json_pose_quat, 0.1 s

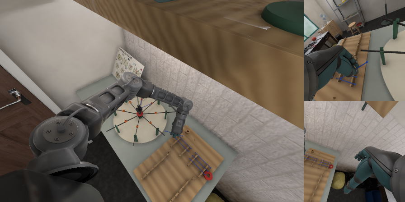R 362 -49 1300, 0 0 -100, 100 0 0, 96, tips 15 -12 123, 21 106 124, 4 106 125, -13 107 122. L 455 331 877, -5 4 -100, 62 78 0, 1, tips 15 -38 124, 24 -54 126, 6 -54 125, -10 -41 60. Base. Camera 190 70 1642, 25 58 -78, 92 -40 0
{"right": {"position": [0.362, -0.049, 1.300], "rotation": [0.001, -0.707, -0.707, 0.000], "gripper": 0.096, "thumb": [0.015, -0.012, 0.123], "index": [0.021, 0.106, 0.124], "middle": [0.004, 0.106, 0.125], "ring": [-0.013, 0.107, 0.122]}, "left": {"position": [0.455, 0.331, 0.877], "rotation": [0.028, -0.328, -0.944, -0.012], "gripper": 0.001, "thumb": [0.015, -0.038, 0.124], "index": [0.024, -0.054, 0.126], "middle": [0.006, -0.054, 0.125], "ring": [-0.010, -0.041, 0.060]}, "base": [0.000, 0.000, 0.000]}

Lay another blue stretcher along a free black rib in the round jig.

{"right": {"position": [0.362, -0.049, 1.301]}, "left": {"position": [0.453, 0.367, 0.898], "rotation": [0.047, -0.202, -0.978, -0.009], "gripper": 0.000, "thumb": [0.015, -0.042, 0.123], "index": [0.023, -0.052, 0.125], "middle": [0.006, -0.052, 0.125]}}
